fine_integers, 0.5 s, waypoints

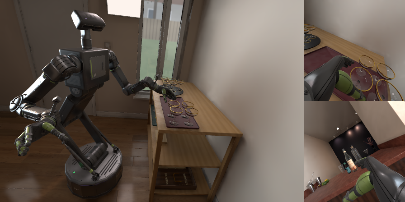R 314 -574 1030, 95 -30 -12, -23 -89 40, 96, tips 15 -12 123, 21 106 124, 4 106 125, -13 107 122, -28 104 102. L 604 170 953, 69 -36 -63, -46 -89 0, 96, tips 15 12 123, 21 -106 124, 4 -107 126, -12 -107 122, -28 -104 102. Base. Camera 729 -840 1386, -24 88 -42, 95 30 9
31447,-57441,103016,20557,1097,17078,9600,1494,-1204,12306,2112,10565,12424,394,10633,12532,-1255,10669,12163,-2815,10436,10223,60420,16982,95294,25844,-6350,12399,9600,1500,1234,12297,2103,-10554,12389,367,-10668,12561,-1217,-10686,12153,-2791,-10444,10216,0,0,0

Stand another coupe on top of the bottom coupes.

31473,-57408,103042,20540,1116,17084,9600,1492,-1200,12307,2112,10562,12425,393,10631,12533,-1256,10666,12164,-2815,10434,10224,63284,15452,92821,25817,-6351,12405,9600,1500,734,12497,2103,-9754,12589,367,-10168,12562,-1217,-10186,12153,-2791,-10144,10416,20,-58,2
